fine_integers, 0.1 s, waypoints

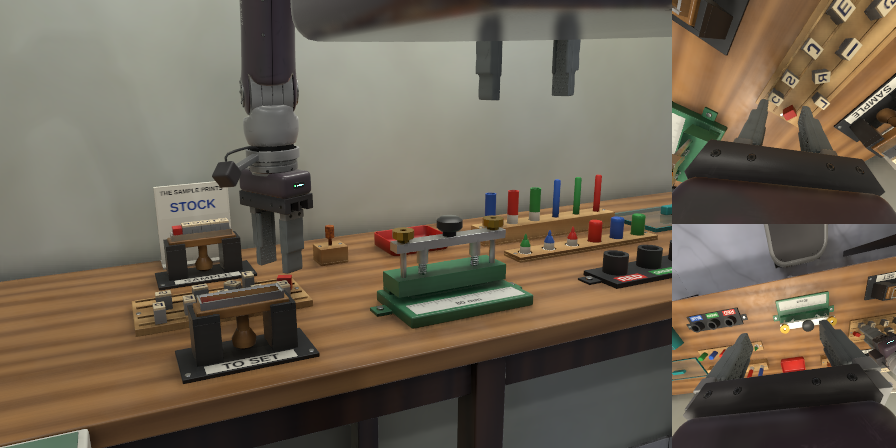R 323 -135 282, 0 0 -100, 0 100 0, 94. L 492 131 63, 1 0 -100, 91 41 1, 44. Base. Camera -267 331 309, 91 -34 -25, -36 -93 -3
32333,-13458,28176,2,-31392,0,9400,49191,13136,6292,16995,26292,59,4369,0,0,0

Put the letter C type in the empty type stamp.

32334,-13438,28179,2,-31405,2,9400,47546,14010,6137,22280,22070,108,4369,-17,26,1
